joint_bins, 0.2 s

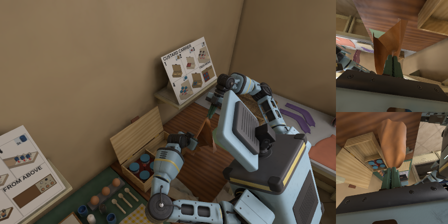R joints 148 39 -78 99 -52 83 -21, 455 -83 358, 0 55 -83, -100 0 -1, 2. L joints 138 47 -88 114 127 -51 151, 455 44 260, 1 -78 -63, 100 -1 3, 2. Torso joints 336. Base. Camera 38 733 1141, 51 -57 -65, -74 -67 0

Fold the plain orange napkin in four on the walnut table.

135 121 128 119 128 138 131 0 118 127 128 132 125 144 126 11 128 128 128 128
